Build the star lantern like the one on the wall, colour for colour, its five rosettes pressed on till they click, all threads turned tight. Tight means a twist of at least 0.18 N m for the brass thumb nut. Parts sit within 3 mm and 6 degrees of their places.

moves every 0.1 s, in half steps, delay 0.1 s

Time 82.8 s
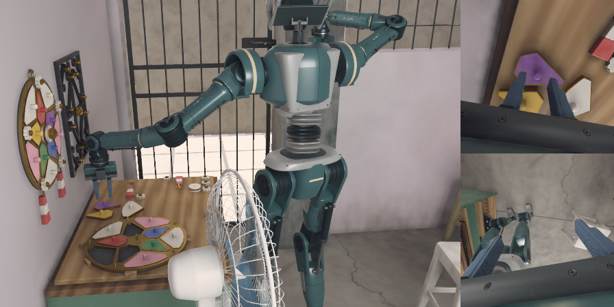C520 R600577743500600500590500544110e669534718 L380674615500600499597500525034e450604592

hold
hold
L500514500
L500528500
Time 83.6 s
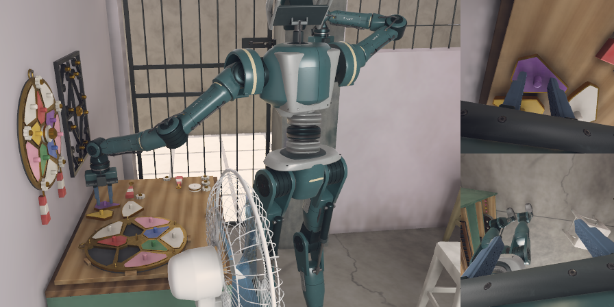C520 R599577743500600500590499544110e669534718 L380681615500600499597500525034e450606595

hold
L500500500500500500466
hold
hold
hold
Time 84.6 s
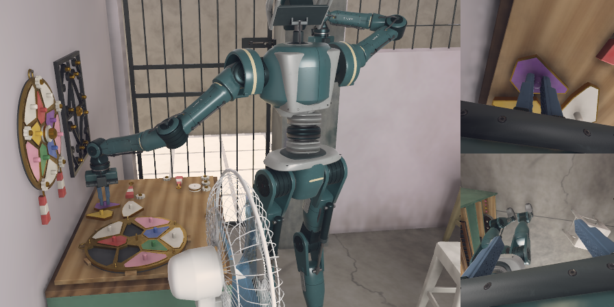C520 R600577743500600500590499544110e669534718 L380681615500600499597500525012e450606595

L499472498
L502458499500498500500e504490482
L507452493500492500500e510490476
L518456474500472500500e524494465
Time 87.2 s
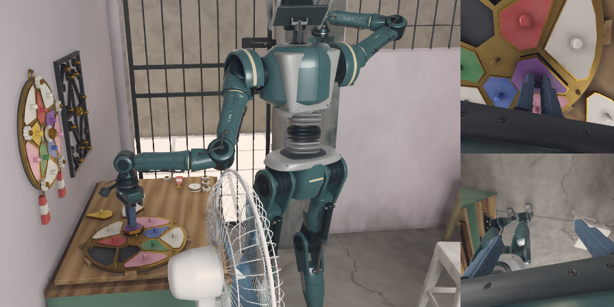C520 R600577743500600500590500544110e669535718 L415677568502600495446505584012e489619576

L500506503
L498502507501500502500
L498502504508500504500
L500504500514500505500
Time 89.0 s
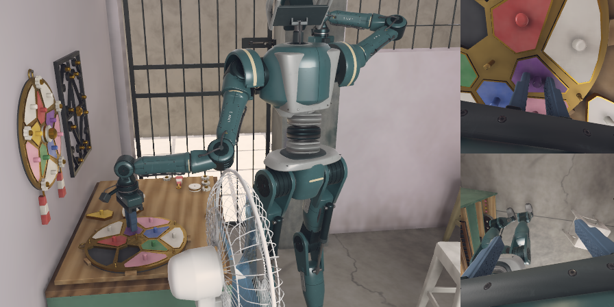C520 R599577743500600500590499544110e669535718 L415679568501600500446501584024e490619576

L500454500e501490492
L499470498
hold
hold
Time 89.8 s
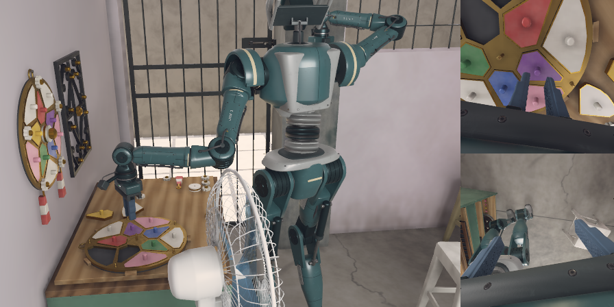C520 R600577742500600500590500544110e669534717 L415669567501600499446501584024e490617574

B460516500
B451519500
B446520500
B445521500
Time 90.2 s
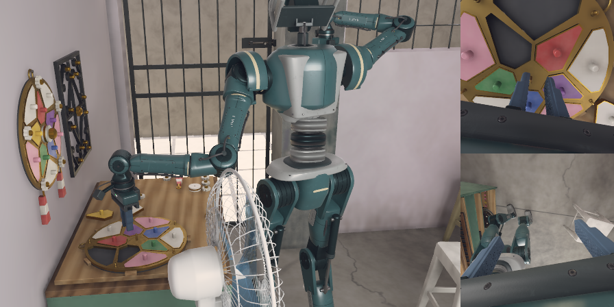C520 R601577723500600500590500544110e671534701 L417669548501600500446501584024e491617558

B449520500
L500500500 B457517500
B468512500
L501498504500500500500 B481507500
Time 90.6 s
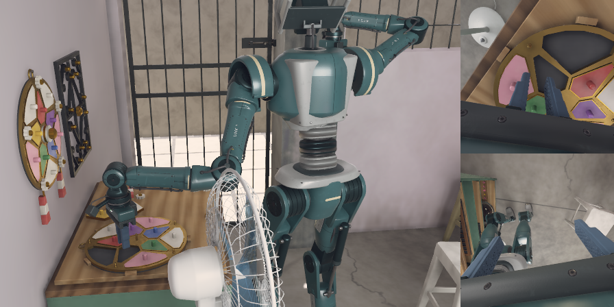C520 R603576700500600501590499544110e673534677 L419670525501600500446500584024e493617534

hold
hold
hold
hold
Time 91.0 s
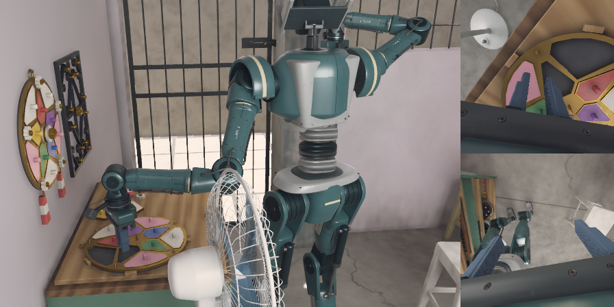C520 R603577697500600500590499544110e673534672 L419669522501600500446500584024e494617529

hold
hold
hold
L500492503500500500510
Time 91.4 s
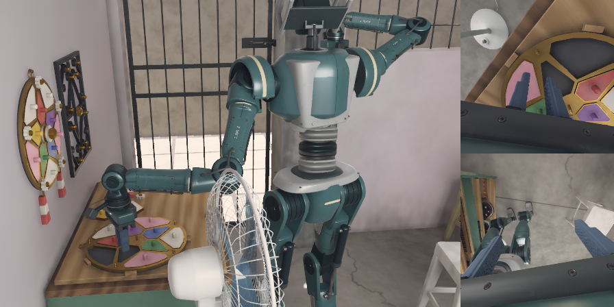C520 R604577697500600500590500544110e673534672 L419669522501600500446500584024e494617529

L498482511
L494476536
L490476564
L484484593e481498504
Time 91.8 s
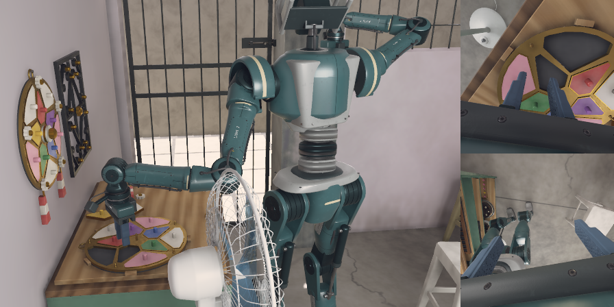C520 R604577697500600500590499544110e673534672 L418666528501600500446500584034e494617529

L482492612e473498507
L483498619500500500500e463494507
L481500623e456500517
L481500623500500500500e447502526
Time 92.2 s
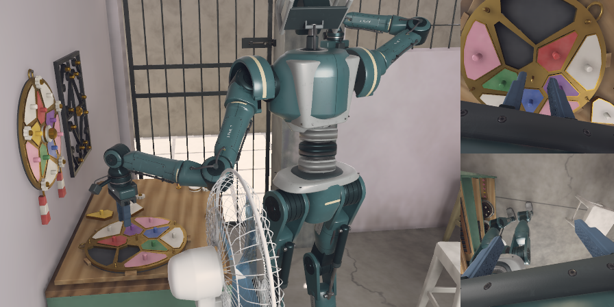C520 R604577697500600500590499544110e673534672 L415664552500600499446501584034e488617530

L479500621e441494528
L481506620e440496536
L482512622e442508550
L481522623501500502500e444514563
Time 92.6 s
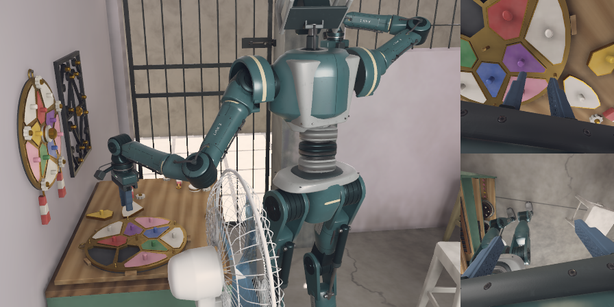C520 R604577697500600500590499544110e673534672 L411664575500600499446501584034e475616537

L479530621e449514572
L480532616e454514576
L485532605e462516577
L489526577
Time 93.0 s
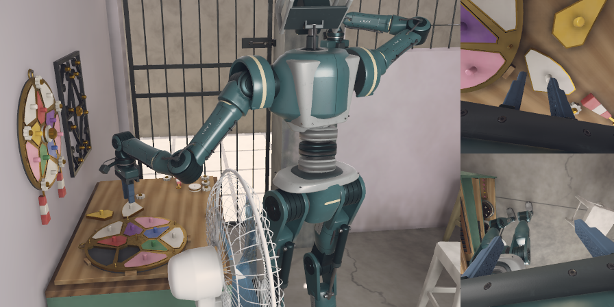C520 R604577697500600500590499544110e673534672 L407670601500600499446501584034e464619552

L493520547
L496510522
hold
hold
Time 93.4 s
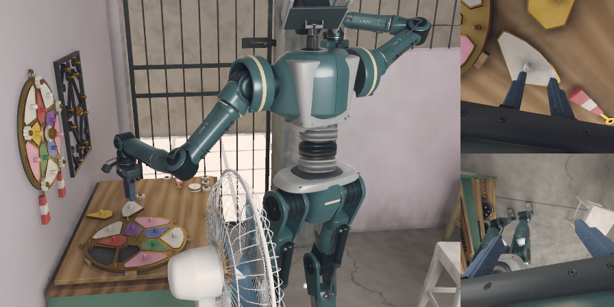C520 R604577697500600500590499544110e673534672 L405674613499600499446501584034e460621562

hold
L500494500
L500488497
L501490484
L504500472
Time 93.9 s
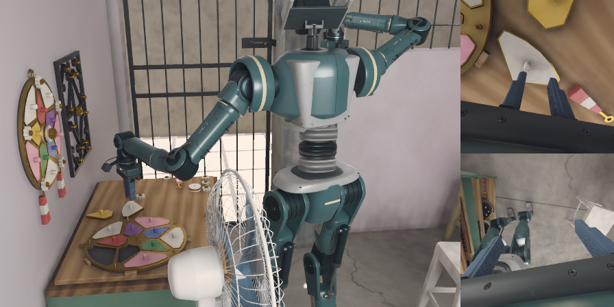C520 R604577697500600500590499544110e673534672 L405673613499600499446500584034e460621561

L504510475
L501514484
L500510493497498500500
hold
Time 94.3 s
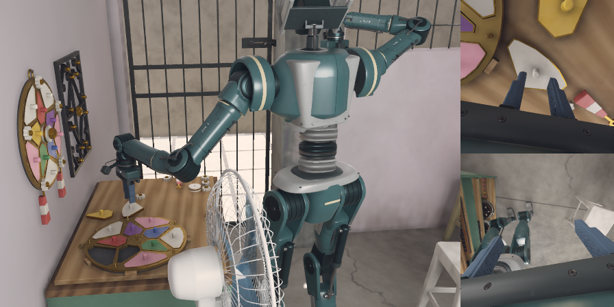C520 R604577697500600500590499544110e673534672 L405674608499600499446500584034e461621558

L500498500500500500500
hold
L500502500
L500516500
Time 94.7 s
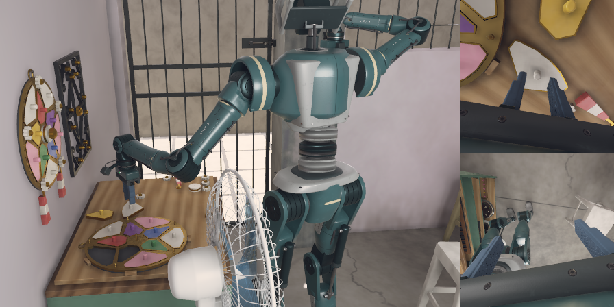C520 R604577697500600500590500544110e673534672 L405675608499600499446501584034e461621558

L500526500
L501528502
L500522500
L500512500
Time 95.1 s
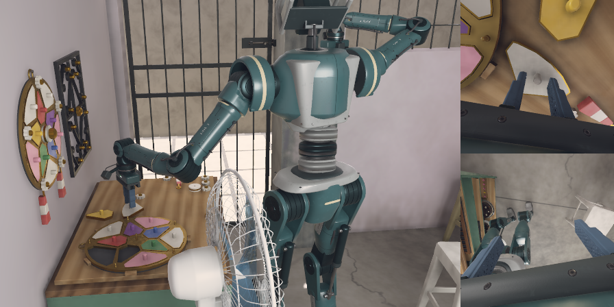C520 R604577697500600500590499544110e673534672 L405678608499600499446501584034e462621558

hold
hold
L500500500500500500466
hold
hold
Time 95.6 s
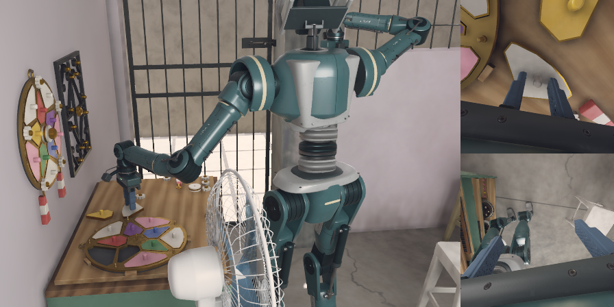C520 R604577697500600500590500544110e673534672 L405681608499600499446501584032e462622559

hold
hold
hold
hold
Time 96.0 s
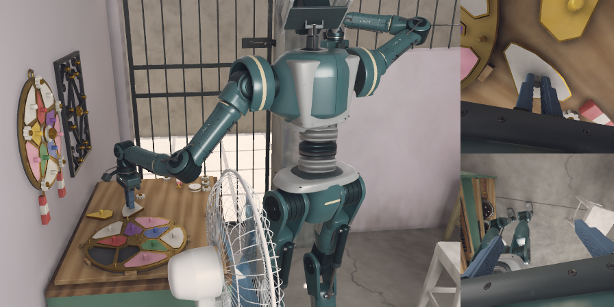C520 R604577697500600500590500544110e673534672 L405681608499600499446501584012e462622559

hold
L500488500
L502474499
L500458497
L499448488500498500500
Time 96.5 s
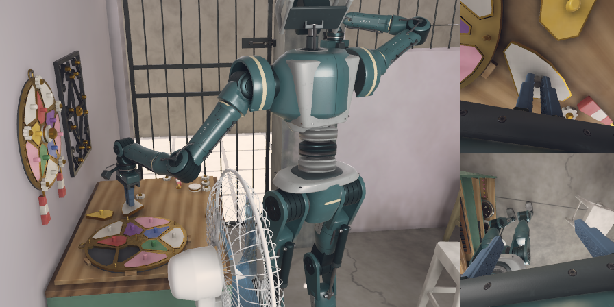C520 R604577697500600500590499544110e673534672 L406677608499600499446501584012e462621558

L496450464500490500500e502490476
L494460438500484500500e514494465
L494478410500478500500e527494456
L492492390500474500500e534494451
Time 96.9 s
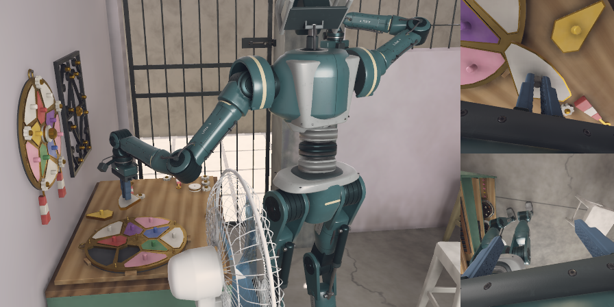C520 R604577697500600500590500544110e673535672 L405667598499600499439500579012e463619552

L490500384500470500500
L490500384499470498500
L491500383497470500500
L491502383498472501500
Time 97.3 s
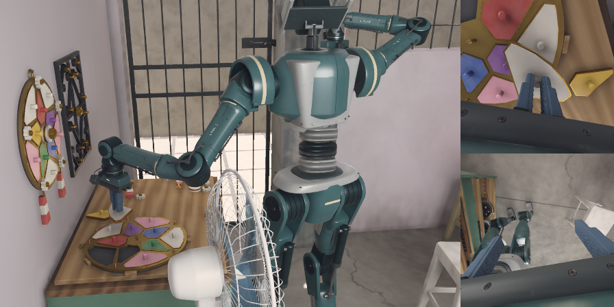C520 R604577697500600500590500544110e673535672 L403667573500600499423500564012e470618542

L491504383498472501500
L490504384498470501500
L490512388498472501500
L491522400498476501500e505496494
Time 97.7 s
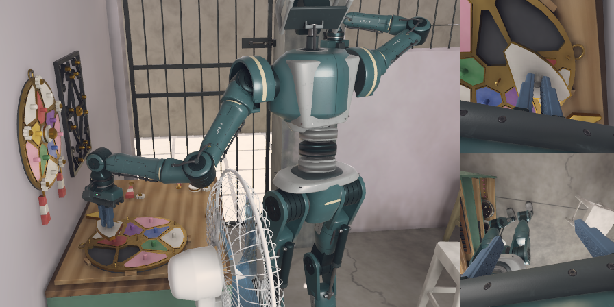C520 R604577697500600500590500544110e673534672 L401668547500600499411500545012e475615536

L494528428500482500500
L495530456500488500500
L499524481
L499516496
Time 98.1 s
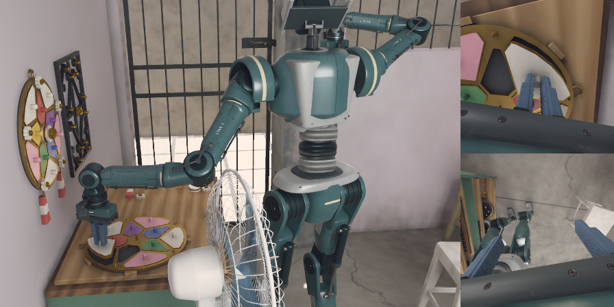C520 R604577697500600500590500544110e673534672 L400673534500600499406500534012e475614535

L500508500
hold
hold
hold
L502506499495500496500
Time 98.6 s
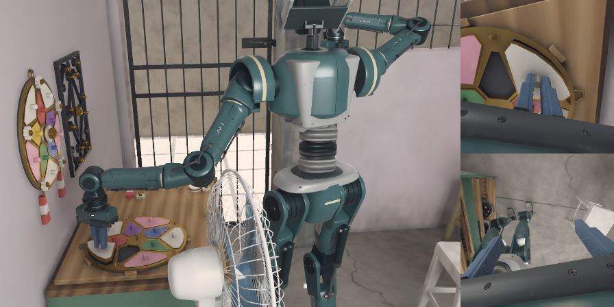C520 R604577697500600500590500544110e673534672 L400675533500600499406500534012e475615535

L503512498491500491500
L502512499493500493500
L500510500
L497506502
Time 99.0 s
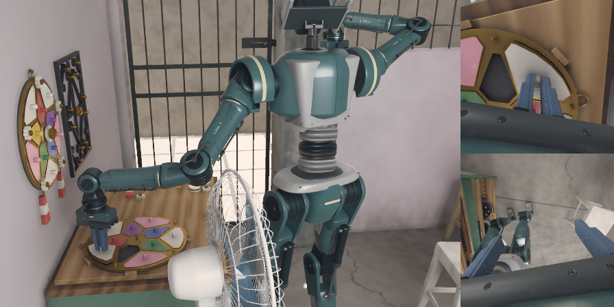C520 R603577697500600500590499544110e673534672 L400677533504600494406506534012e473614536

L495504504
L497504502505500504500
L500504500510500507500
L502508499507500507500
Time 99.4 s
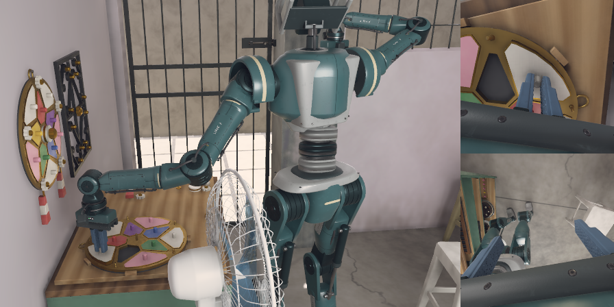C520 R603577697500600500590499544110e673534672 L400678533502600497406503534012e473614537

L502510499
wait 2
L500502500
hold
L500502500500500500512
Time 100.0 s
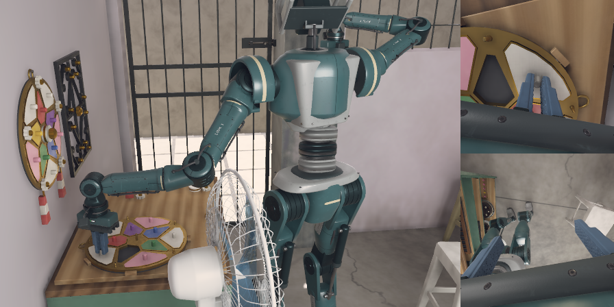C520 R604577697500600500590500544110e673534672 L400680533500600499406500534012e475615536

hold
hold
hold
hold
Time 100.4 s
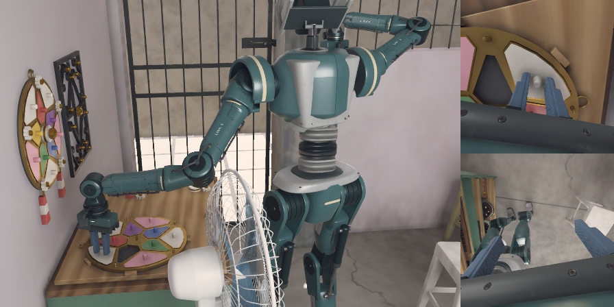C520 R604577697500600500590499544110e673534672 L400680533500600499406500534024e475615536

hold
L499488498
L498476501
L496462515
L492456533
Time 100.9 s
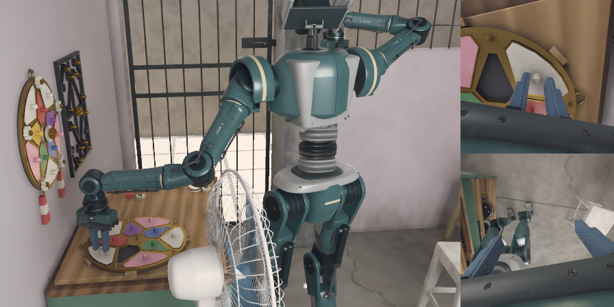C520 R604577697500600500590500544110e673534672 L400676533500600499406500534024e475615536

L483462565500504500500
L475474592500506500510e471508528
L471488610500506500500
L468496620500506500500
